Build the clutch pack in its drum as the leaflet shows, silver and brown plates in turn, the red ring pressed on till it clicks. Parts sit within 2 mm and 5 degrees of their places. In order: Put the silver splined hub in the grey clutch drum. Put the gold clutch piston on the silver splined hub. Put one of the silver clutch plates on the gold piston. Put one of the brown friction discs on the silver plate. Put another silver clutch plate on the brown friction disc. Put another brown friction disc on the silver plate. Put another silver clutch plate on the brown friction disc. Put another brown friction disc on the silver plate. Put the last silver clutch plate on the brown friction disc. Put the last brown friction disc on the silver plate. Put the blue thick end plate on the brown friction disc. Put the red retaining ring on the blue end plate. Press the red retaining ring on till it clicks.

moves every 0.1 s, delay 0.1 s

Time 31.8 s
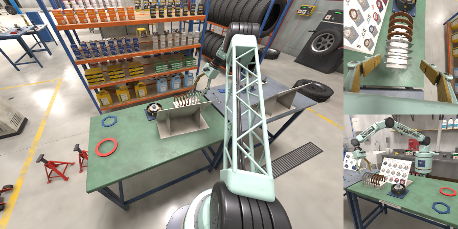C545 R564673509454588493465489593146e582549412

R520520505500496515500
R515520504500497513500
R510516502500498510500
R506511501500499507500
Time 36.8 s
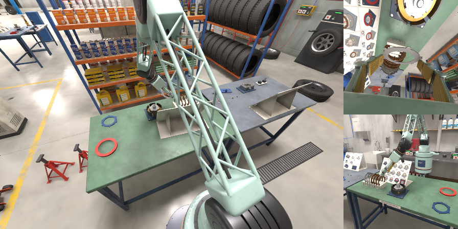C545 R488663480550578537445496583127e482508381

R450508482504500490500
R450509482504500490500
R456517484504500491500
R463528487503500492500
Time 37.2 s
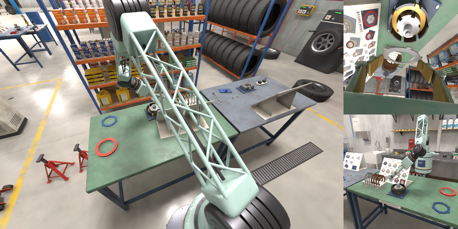C545 R467668473561568541445499584127e461521377

R475535491502499495500
R486536495
R495528498
R498518499
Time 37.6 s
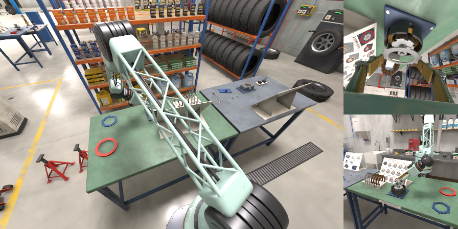C545 R459683470565563542445501583127e451536378

R499507499
hold
R500500500
hold
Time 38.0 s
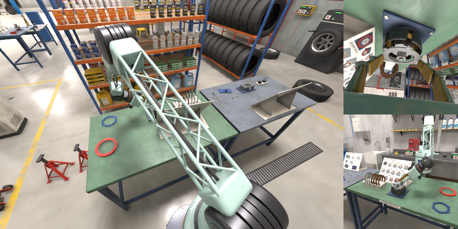C545 R459685470563565543444500583127e450536378

hold
R500502500
R500505500501500500500
R500508500
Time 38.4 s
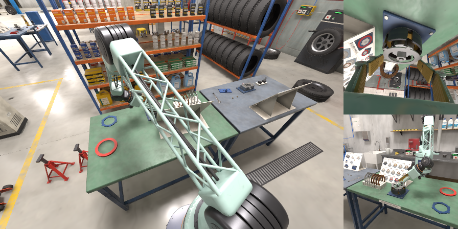C545 R459686470563564543444500583127e450537378

R500509499501500499500
R500508499
R500506500500500500515
hold
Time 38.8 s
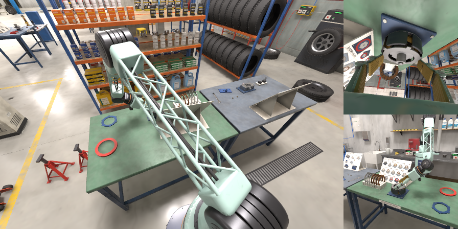C545 R459689470564563543445500583127e449540379

R500501500
hold
hold
hold
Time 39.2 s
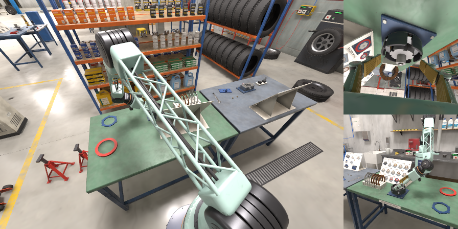C545 R459689470564564543445500583142e449540379

R500495500501501500500
R501487500
R503476501502503501500
R509470502503504502503
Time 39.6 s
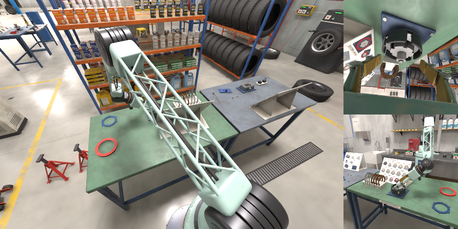C545 R460684470564563543446497584142e450536378

R524477506503505503500
R539489510504506503500
R547500513504506502500
R548505512503505501500
